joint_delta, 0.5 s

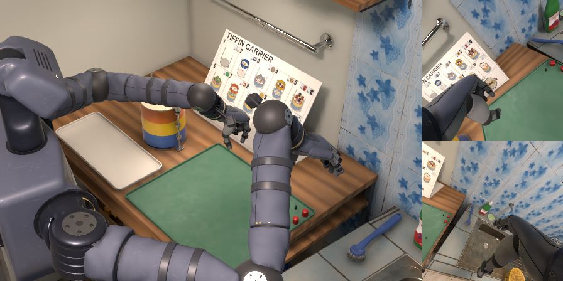R joints 84 46 -53 104 -117 99 -134, 569 -228 392, 0 0 -100, 100 0 0, 96, tips 15 -12 123, 21 106 124, 4 106 125, -13 107 122, -28 104 102. L joints 65 38 -68 94 38 -78 61, 636 185 160, 1 1 -100, -99 -14 -1, 17, tips 15 -24 124, 15 -70 126, 6 -43 74, -10 -40 66, -22 -39 60. Torso joints 711. Base. Camera -93 -1064 1332, 36 69 -63, 88 -47 -1

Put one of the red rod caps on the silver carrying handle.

R501500501499501500499500 L494312463335417531541499t500500500i500500500m500500500r500500500l500500500 B500500500
